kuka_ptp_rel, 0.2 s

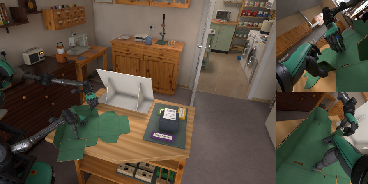R joints 57 23 -40 79 75 -80 -56, 559 -55 14, 10 3 -99, 2 100 3, 96, tips 15 -12 123, 21 106 124, 4 107 125, -13 107 122, -28 104 102. L joints 63 35 -53 66 126 -53 -78, 626 83 57, 21 -54 -81, -21 79 -58, 26, tips 16 -16 107, 17 -71 108, 6 -43 75, -10 -40 66, -21 -39 59. Torso joints 230. Base. Camera 801 -950 791, 11 86 -49, 99 -11 3

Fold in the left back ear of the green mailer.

R: GRIP(89.0)
L: PTP_REL {A1 3.99, A2 -0.71, A3 -5.07, A4 0.73, A5 -5.28, A6 1.14, A7 6.41}
L: GRIP(17.9)
L: SET_thumb({thumb_x 0.3, thumb_y -9.1, thumb_z -1.7})
L: SET_index({index_x 0.0, index_y -0.8, index_z -2.9})
L: SET_middle({middle_x 0.0, middle_y 0.1, middle_z -1.9})
L: SET_ring({ring_x 0.1, ring_y -0.4, ring_z -1.7})
L: SET_little({little_x -0.7, little_y -0.5, little_z -2.0})
SET_base({forward 0.0, left 0.1, turn_left 0.05})
